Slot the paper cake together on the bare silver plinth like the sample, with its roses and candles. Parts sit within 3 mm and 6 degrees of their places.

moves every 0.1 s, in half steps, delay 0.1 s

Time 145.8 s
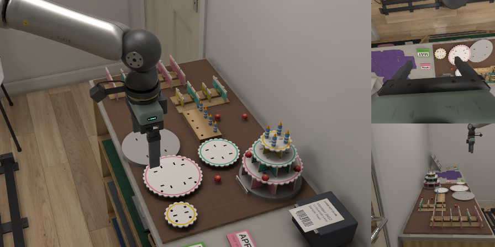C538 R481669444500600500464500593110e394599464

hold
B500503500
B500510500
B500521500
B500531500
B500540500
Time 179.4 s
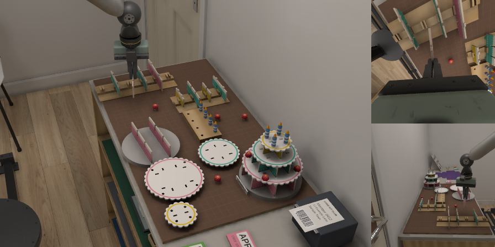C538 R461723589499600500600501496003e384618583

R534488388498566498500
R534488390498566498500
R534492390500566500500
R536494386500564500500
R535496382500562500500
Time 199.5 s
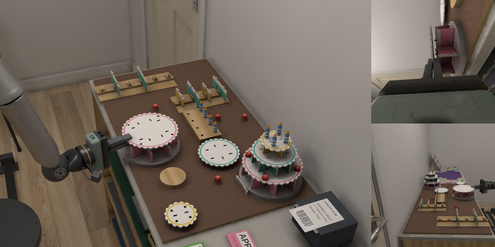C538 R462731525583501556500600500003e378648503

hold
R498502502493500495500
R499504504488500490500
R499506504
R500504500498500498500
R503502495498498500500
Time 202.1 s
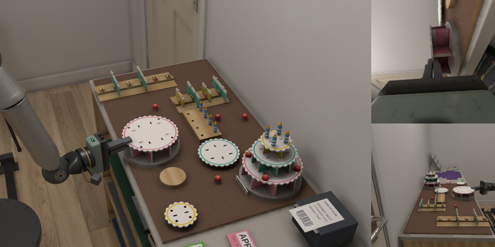C538 R462734526583500555500600500012e379651502

hold
hold
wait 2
R480500485
R460496474498498500500
R457470472488494500500
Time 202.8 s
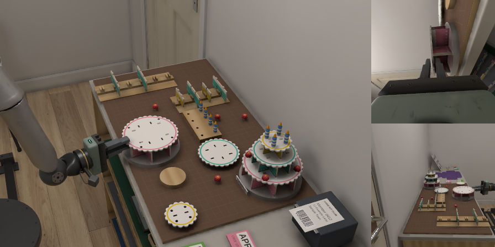C538 R458733522583500556500600499013e376650500

R471444484477486497519
R507428509461476496500
R546428536448470494500
R568440553440466493500
R573458554441466495500
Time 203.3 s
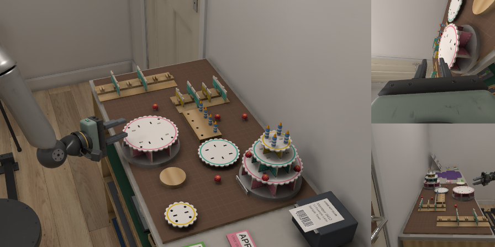C538 R463717527569522569509592462032e376631513

R578482559445468494500
R580500563448472494500
R569516556463480495500
R549524547477488497500
R526518524490494499500
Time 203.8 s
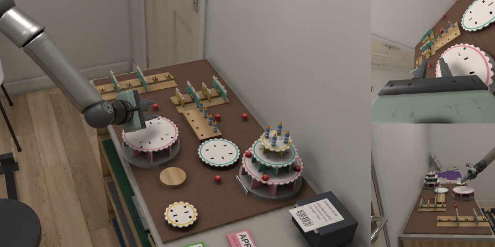C538 R482717542554547569526569433032e386631529

R509506507
hold
hold
hold
B500494500
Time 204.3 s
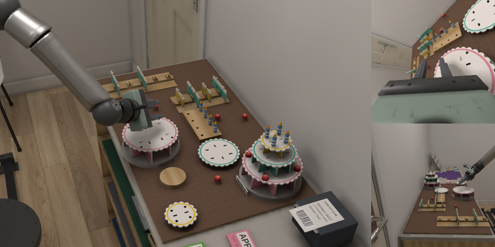C538 R483718543554548569526569432032e387632529

B500482500
B500468501
B500457501
R500500500 B500448501
B499442500
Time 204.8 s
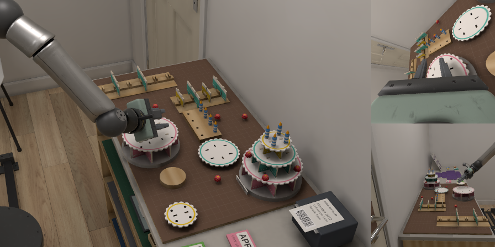C538 R489718527554548569526569432032e394631512

B499439500
B500439501
B500441501
B500446501
B500454501
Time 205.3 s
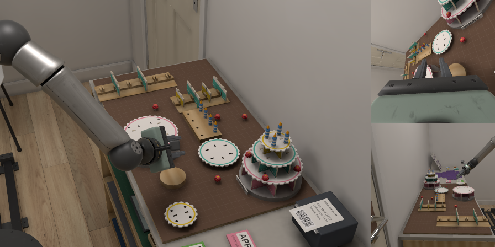C538 R501718496553548570526569432032e406631482

B499465500
B499477500
B500490500
hold
hold
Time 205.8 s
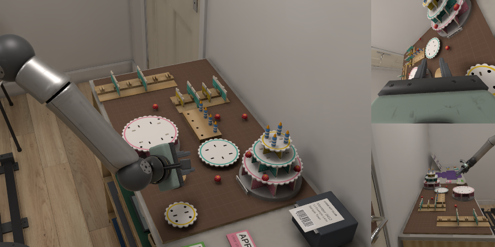C538 R505718486553548570527569432032e410631472

hold
hold
hold
R518508510490494499500
R533516521477488497500
R543526528465480495500
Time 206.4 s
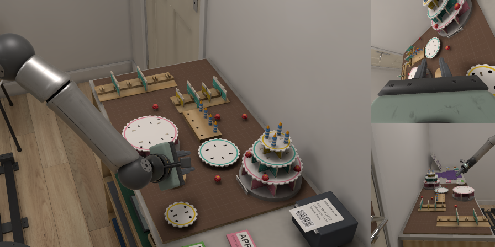C538 R508719488551551569529565430032e412633475

R544528526453474495500
R542530524449472495500
R540532522447470494500
R537536519447470494500
R537540521448472494500
